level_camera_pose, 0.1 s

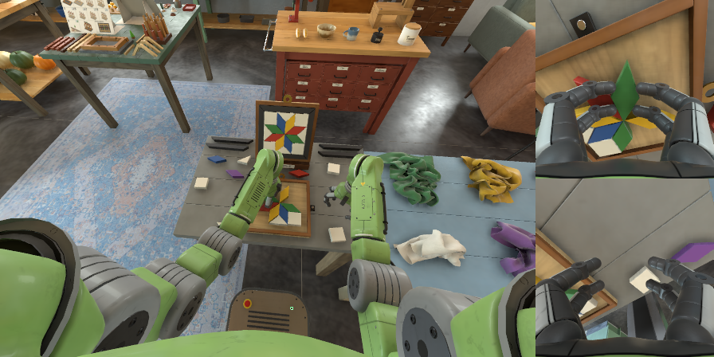R 280 718 343, 0 100 0, 76 0 -65, 62, tips 19 -39 140, 18 39 140, -18 39 140, -18 -39 140. L 7 772 415, 0 100 0, 44 0 90, 24, tips 18 21 130, 18 -19 130, -18 -19 131, -18 19 131. Base. Camera 802, 0 83 56, 100 0 0
R570679336500600500576500435062t500500500i500500500m500500500r500500500 L502693354500600500544500590024t500500500i500500500m500500500r500500500 B500500500

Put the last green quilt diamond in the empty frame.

L502692354500600500544500590022
